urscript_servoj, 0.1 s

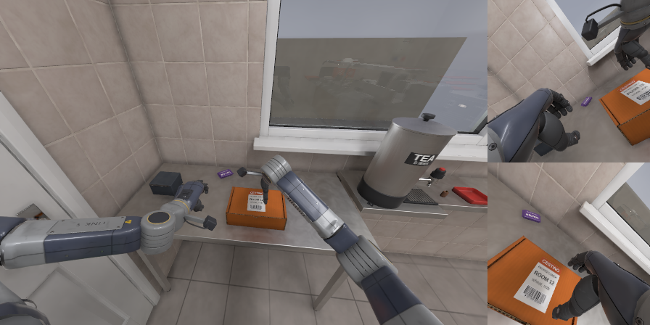R joints 7 62 -52 75 20 -87 44, 624 -31 146, 4 -1 -100, 100 -1 4, 87, tips 15 -4 124, 21 98 125, 4 98 125, -12 99 121, -27 98 106. L joints 62 95 -108 127 7 -61 99, 515 196 193, 53 -1 -85, -85 1 -53, 40, tips 15 -19 124, 21 -74 125, 4 -74 125, -13 -75 122, -27 -77 110. Torso joints 567. Base. Camera 122 11 627, 82 8 -56, 10 -100 0
servoj([0.1239, 1.0805, -0.9019, 1.3121, 0.3489, -1.5151, 0.7709]) # right
rq_move(24) # right
set_thumb([0.015, -0.004, 0.124]) # right
set_index([0.021, 0.098, 0.125]) # right
set_middle([0.004, 0.098, 0.125]) # right
set_ring([-0.012, 0.099, 0.121]) # right
set_little([-0.027, 0.098, 0.106]) # right
servoj([1.0767, 1.6532, -1.8917, 2.2109, 0.1261, -1.0575, 1.7300]) # left
rq_move(150) # left
set_thumb([0.015, -0.019, 0.124]) # left
set_index([0.021, -0.074, 0.125]) # left
set_middle([0.004, -0.074, 0.125]) # left
set_ring([-0.013, -0.075, 0.122]) # left
set_little([-0.027, -0.077, 0.110]) # left
set_torso([0.567])
set_base([0.000, 0.000, 0.0000])

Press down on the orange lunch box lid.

servoj([0.2394, 1.0989, -0.8770, 1.3994, 0.4250, -1.5814, 0.6928]) # right
rq_move(21) # right
set_thumb([0.015, -0.005, 0.124]) # right
set_ring([-0.012, 0.099, 0.122]) # right
set_little([-0.028, 0.099, 0.106]) # right
servoj([1.0760, 1.6559, -1.8893, 2.2098, 0.1308, -1.0564, 1.7290]) # left
set_ring([-0.013, -0.074, 0.122]) # left
set_torso([0.566])
